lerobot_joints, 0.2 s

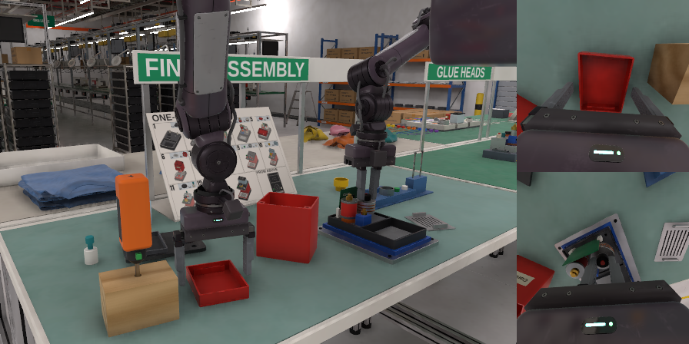R joints 76 16 -114 103 -65 -20 16, 335 -27 91, 1 1 -100, -35 -94 -1, 21. L joints 70 75 -122 99 -40 -12 92, 318 413 26, 0 0 -100, 30 95 0, 110. Torso joints 889. Base. Camera -271 778 374, 77 -60 -23, -61 -79 1
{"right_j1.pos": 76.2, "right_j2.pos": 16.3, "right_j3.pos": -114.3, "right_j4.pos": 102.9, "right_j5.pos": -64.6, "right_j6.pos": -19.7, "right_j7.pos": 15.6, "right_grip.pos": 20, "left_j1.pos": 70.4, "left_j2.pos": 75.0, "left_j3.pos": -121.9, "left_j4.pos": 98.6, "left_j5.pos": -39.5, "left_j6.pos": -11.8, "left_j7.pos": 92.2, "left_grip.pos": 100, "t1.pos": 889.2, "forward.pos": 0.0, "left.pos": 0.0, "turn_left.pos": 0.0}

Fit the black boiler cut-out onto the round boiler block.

{"right_j1.pos": 75.5, "right_j2.pos": 16.1, "right_j3.pos": -114.7, "right_j4.pos": 101.8, "right_j5.pos": -63.9, "right_j6.pos": -19.7, "right_j7.pos": 14.7, "right_grip.pos": 11, "left_j1.pos": 70.5, "left_j2.pos": 75.0, "left_j3.pos": -121.9, "left_j4.pos": 98.6, "left_j5.pos": -39.6, "left_j6.pos": -11.8, "left_j7.pos": 92.2, "left_grip.pos": 100, "t1.pos": 889.0, "forward.pos": 0.0, "left.pos": 0.0, "turn_left.pos": 0.0}
